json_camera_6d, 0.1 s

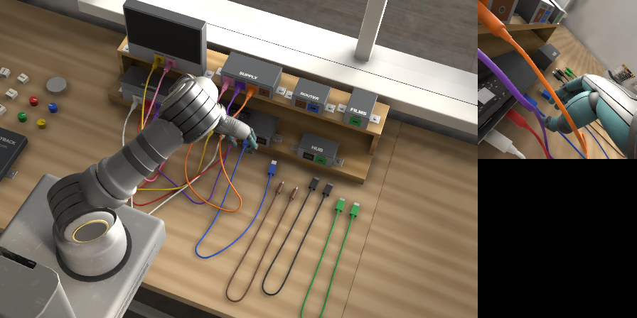R 7 -32 1601, 9 51 85, 92 28 -27, 22, tips 13 20 105, 20 55 105, 5 55 105. Base. Camera 2160, 4 -56 -83
{"arm": {"position": [0.007, -0.032, 1.601], "rotation": [0.375, -0.812, 0.447, 0.922, 0.278, -0.269], "gripper": 0.022, "thumb": [0.013, 0.020, 0.105], "index": [0.020, 0.055, 0.105], "middle": [0.005, 0.055, 0.105]}, "base": [0.000, 0.000, 0.000]}

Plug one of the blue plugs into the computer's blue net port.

{"arm": {"position": [-0.004, -0.018, 1.569], "rotation": [0.376, -0.811, 0.448, 0.922, 0.278, -0.270], "gripper": 0.021, "thumb": [0.013, 0.021, 0.105], "index": [0.020, 0.055, 0.105], "middle": [0.005, 0.055, 0.105]}, "base": [0.000, 0.000, 0.000]}
